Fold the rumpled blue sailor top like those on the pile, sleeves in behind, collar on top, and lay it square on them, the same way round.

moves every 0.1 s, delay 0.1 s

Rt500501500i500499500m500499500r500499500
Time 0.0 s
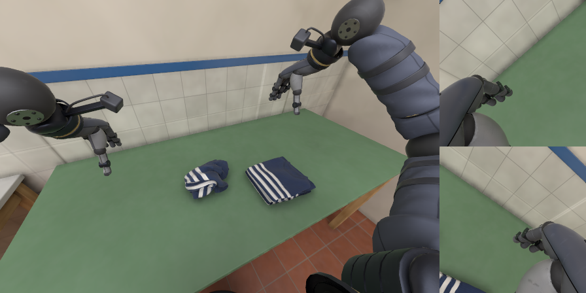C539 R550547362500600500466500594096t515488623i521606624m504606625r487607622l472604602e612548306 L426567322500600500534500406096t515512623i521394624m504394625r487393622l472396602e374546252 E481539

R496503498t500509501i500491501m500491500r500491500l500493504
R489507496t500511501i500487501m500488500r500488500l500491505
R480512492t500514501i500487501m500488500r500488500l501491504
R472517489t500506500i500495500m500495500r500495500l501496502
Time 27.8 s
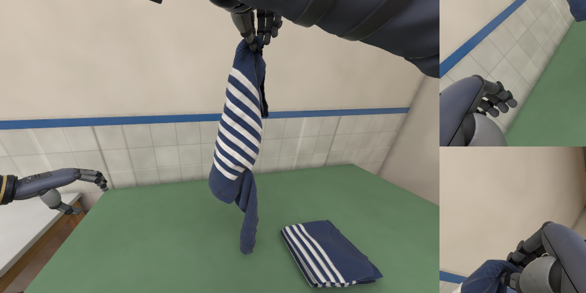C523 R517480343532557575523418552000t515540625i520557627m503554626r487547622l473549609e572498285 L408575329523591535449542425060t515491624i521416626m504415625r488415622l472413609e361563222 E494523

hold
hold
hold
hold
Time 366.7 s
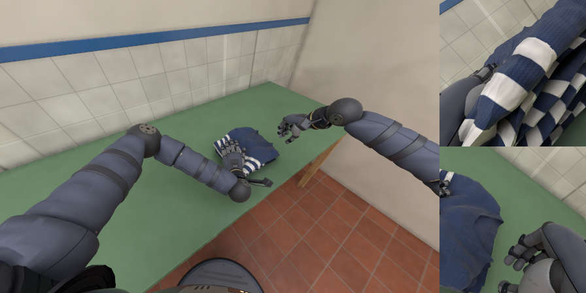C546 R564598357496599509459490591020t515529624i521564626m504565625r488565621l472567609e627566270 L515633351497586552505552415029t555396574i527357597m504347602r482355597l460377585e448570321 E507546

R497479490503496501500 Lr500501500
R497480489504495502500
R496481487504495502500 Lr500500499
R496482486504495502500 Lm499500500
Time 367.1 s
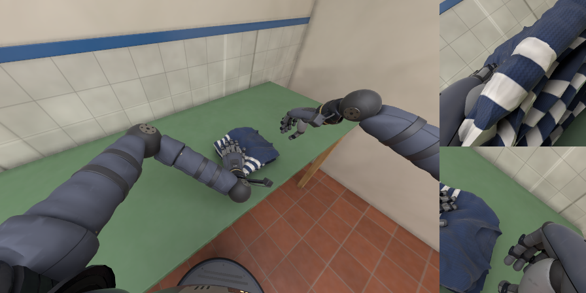C546 R563588352493599514453484587020t515529624i521564626m504565625r488565621l472567609e629564266 L515633351497586552505552415029t555396574i527357597m504347602r483356597l460377585e448570321 E507546

R495483485504494503500
R495484485504494503500
R495488487503495502500 Lt501500500r500500501
R497491491502496502500
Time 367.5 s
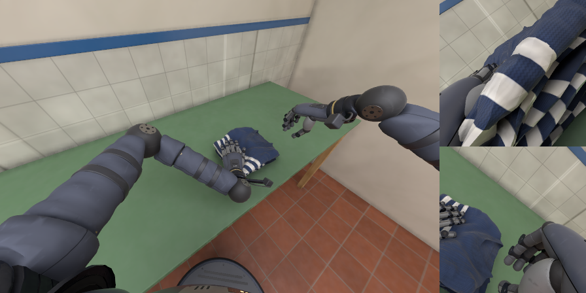C546 R560581346488597519447477582020t515529624i521564626m504565625r488565621l472567609e632562261 L515633351497586552505552415029t555396574i527357597m504347602r482355597l460377585e448570321 E507546

R499495496
Lt501501500m501500500
hold
Lt500501500r500501500
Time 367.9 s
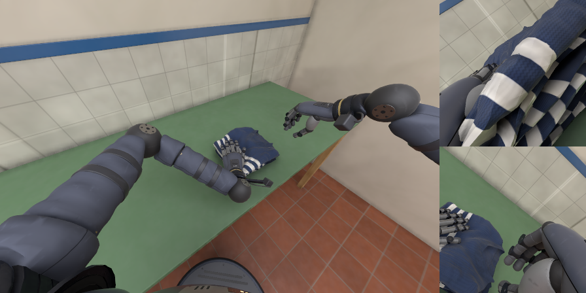C546 R560579344486597520445476580020t515529624i521564626m504565625r488565621l472567609e632562260 L515633351497586552505552415029t556396574i527357597m504347602r482355597l460377585e448570321 E507546

hold
hold
Lt500500501
Lt499499501
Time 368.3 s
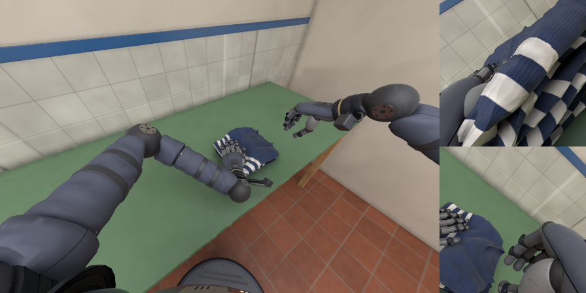C546 R560579344486597520445476580020t515529624i521564626m504565625r488565621l472567609e632562260 L515633351497586552505552415030t555396574i527357597m505347602r483356597l460377585e448570321 E507546

Lt500500501
Lt501500500
hold
Rt500498500i500502500m500502500r500502500l500502500 Lm500500501
Rt500489500i500511500m500510500r500510500l500511500 L500498500t501501501
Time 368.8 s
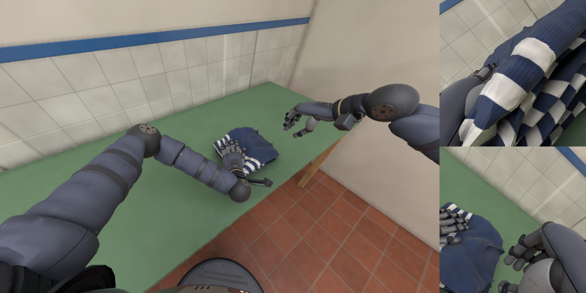C546 R560579344486597520445476580020t515529624i521564626m504565625r488565621l472567609e632562260 L515633351497586552505552415029t556396574i527357597m505346602r482355597l460377585e448570321 E507546

R500499500t500481500i500519500m500517500r500514501l499519501 L500493500
R500497499t501475500i500525500m500523500r500520501l500523499 L500486500
R501496498t500473500i500526500m500526500r500526500l500522495 L500481500
R501495498t501476498i500524498m500522500r500525500l501516494 L500479500
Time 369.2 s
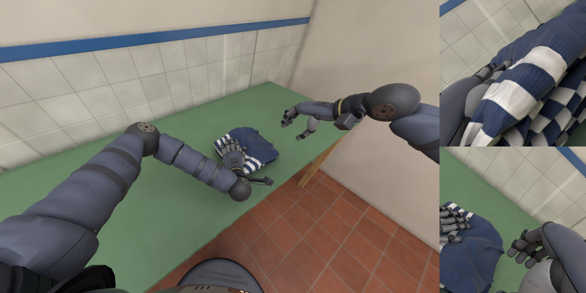C546 R560579344486597520445476580063t515508625i521587626m504585626r488583622l471589609e632562259 L516629351497586552505552415030t556397575i527357597m505347602r482356597l460378585e446567321 E507546

R501495498t500484498m500517500r500519499 L500478500t499499500m500500499e498485502
R501494497r500510499l500507497 L500478500
R501493497500499500500l500505497 L499478500
R500493497 L499479499t497499500m500501500
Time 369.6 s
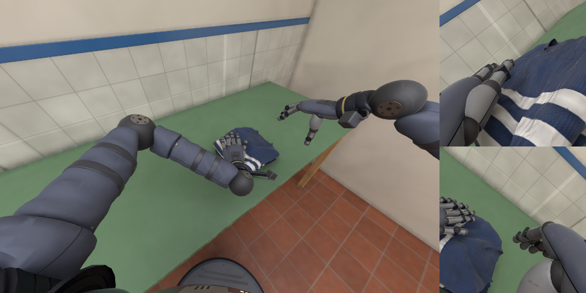C546 R560576343486597520445476580096t515488623i521606624m504605626r488606622l472601604e633561259 L515620351497586552505552415029t556397575i527357597m505349605r482356597l460378585e445562322 E507546

R500493497500499500500 L498479499t495498500m500501500
R501493496500498500500 L498479499m500497496e496485501
R501493496 L497479499t499499500
R500493497500499499500 L495480500499500500500
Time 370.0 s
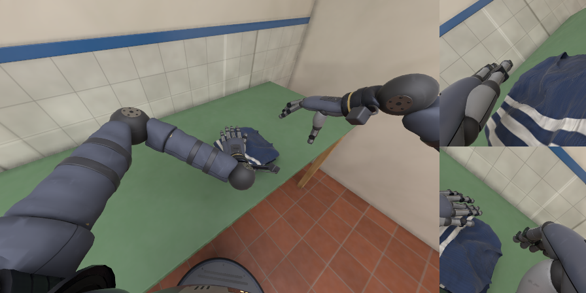C546 R561573341485597520443476578096t515488623i521606624m504606626r488607621l473602603e633560258 L515610351497586552505552415026t552395575i527357597m505351608r482356597l460378585e443556322 E507546

R499494497 L491483500497501501500
R499495497499499500500 L486486500496501501500t499500500
R499496497499499500500 L483487500495501500500t501500500
R499496497 L482488500495502500500t502501500e476487496
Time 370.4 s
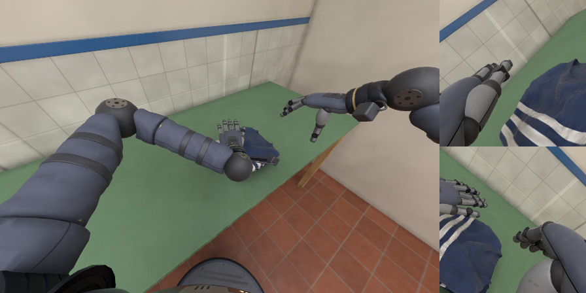C546 R561571340486597519442477578096t515488623i521606624m504606626r488607621l473602603e633559259 L510603350497588548504548412027t553395575i527357597m505350606r482356597l460378585e435551322 E507546

R498496496499499499500e500497501 L482488501495502500500
R498496496e501494499 L481488501494501500500
R498495497 L481488500494501500500
R498496497499499499500 L482489500495502500500
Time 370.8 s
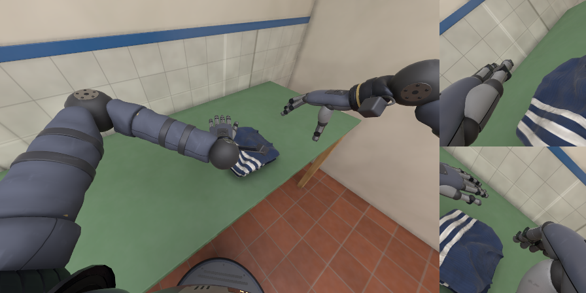C546 R560569339487597518441478577096t515488623i521606624m504606626r488607621l473602603e633557259 L502598350498592540502540408028t555396575i527357597m505350606r482356597l460378585e424546319 E507546

R499496497 L482488501495502500500
R499496497 L482488501495501500500
R498496497500499500500 L482488500494501500500
R498495497499499500500 L482488500494502500500
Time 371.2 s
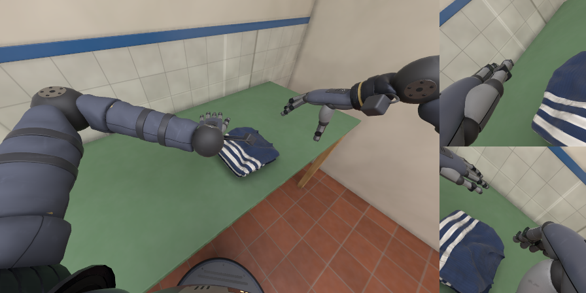C546 R559567337487598517440479577096t515488623i521606624m504606626r488607621l473602603e633557259 L494593350499594533500533406028t555396575i527357597m505350606r482356597l460378585e413543315 E507546

R499495497499499499500 L481488500495502501500
R498496497 L481488501495501500500
R498496497499499499500 L482488501495501500500
R499496497 L482488501495502500500
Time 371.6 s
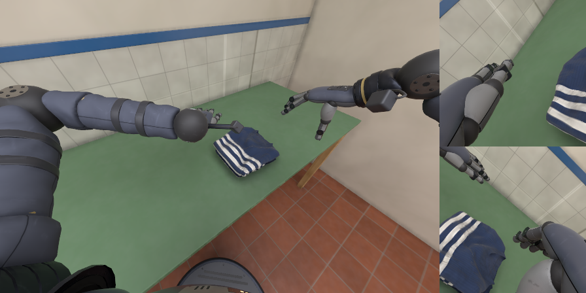C546 R559565336488598516439480576096t515488623i521606624m504606626r488607621l473602603e632556260 L486588350500597525497525403028t555396575i527357597m505350606r482356597l460378585e403540310 E507546

R499496497500499500500 L481488501494502500500e482492486
R498496496499499500500 L481489500494501500500
R498496496 L482488500495501500500
R499496497499499499500 L482488501495502501500
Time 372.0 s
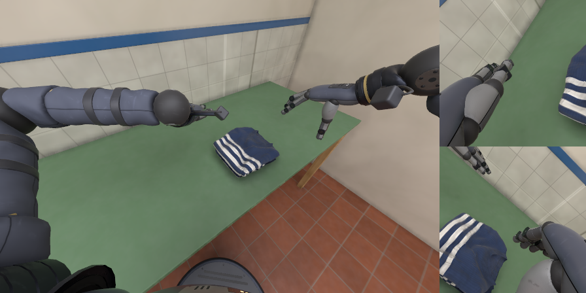C546 R558564334488598514437481576096t515488623i521606624m504606626r488607621l473602603e632555261 L478583350500599517495517402028t555396575i527357597m505350606r482356597l460378585e395538304 E507546

R499496497 L482488501495502501500
R499496498 L485491500495501500500
R499497498 L489493500496501500500
L494496500
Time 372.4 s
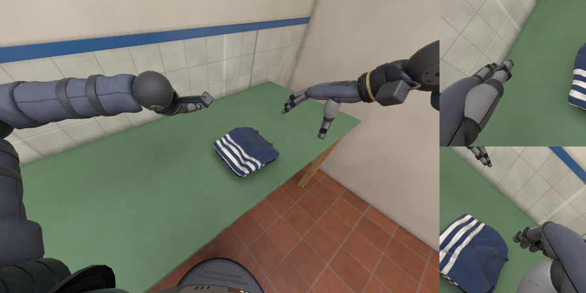C546 R558562333489598514437482575096t515488623i521606624m504606626r488607621l473602603e632554261 L471579349500600509492509401028t555396575i527357597m505350606r482356597l460378585e390538299 E507546

L498498500
hold
hold
hold
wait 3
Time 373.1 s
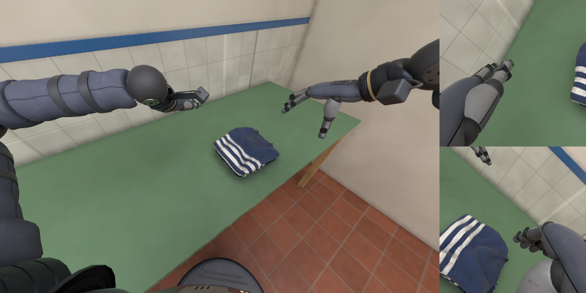C546 R558562333489598514437482575096t515488623i521606624m504606626r488607621l473602603e632554261 L470578349500600509492509401028t555396575i527357597m505350606r482356597l460378585e390537299 E507546

hold
hold
hold
hold
hold
L500500500
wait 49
Lt502501500i500501501
Lt516514508i498507508m500501500r500501502
Lt523541526i497515515m500510508r501508509l501502503
Lt507571542i495531523m499527515r503516514l504506507
Lt467590543i496531520m499537514r504532521l508512513
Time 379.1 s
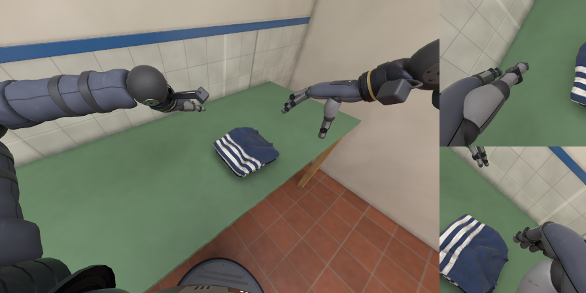C546 R558562333489598514437482575096t515488623i521606624m504606626r488607621l473602603e632554261 L470578349500600509492509401041t575418589i525366608m505358614r483360602l461378587e390537299 E507546

Lt444579527m500529508r503522514l510515513
Lt449551508m500514502r502516508l507510508
Lt474525498m500506501r501510503l504506505
Lt490510497r501508502l501501501
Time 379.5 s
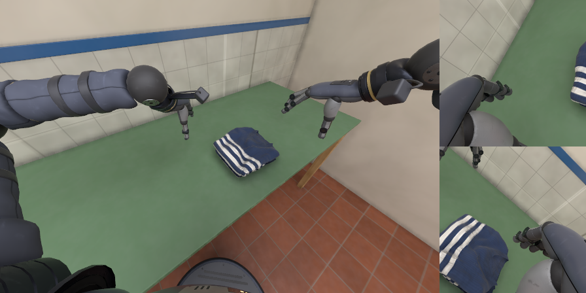C546 R558562333489598514437482575096t515488623i521606624m504606626r488607621l473602603e632554261 L470578349500600509492509401096t520509624i521394624m504391625r487388620l471395602e390537299 E507546

Lt495503499m500503500
hold
hold
hold
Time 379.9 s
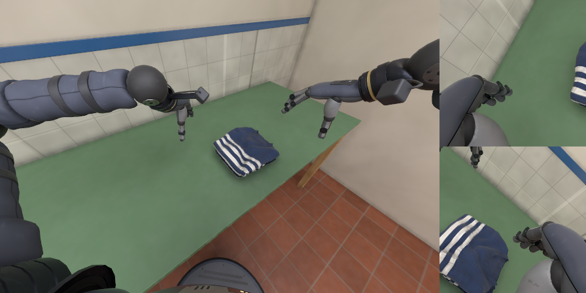C546 R558562333489598514437482575096t515488623i521606624m504606626r488607621l473602603e632554261 L470578349500600509492509401096t516512623i521394624m504394625r487393621l472395602e390537299 E507546

hold
hold
hold
hold
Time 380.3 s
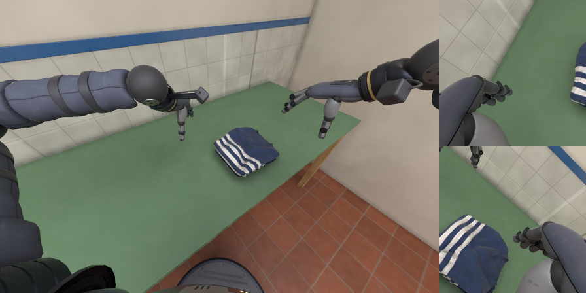C546 R558562333489598514437482575096t515488623i521606624m504606626r488607621l473602603e632554261 L470578349500600509492509401096t516512623i521394624m504394625r487393621l472395602e390537299 E507546

hold
hold
hold
hold
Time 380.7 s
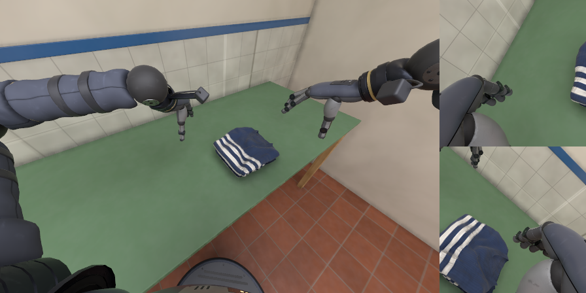C546 R558562333489598514437482575096t515488623i521606624m504606626r488607621l473602603e632554261 L470578349500600509492509401096t516512623i521394624m504394625r487393621l472395602e390537299 E507546

done
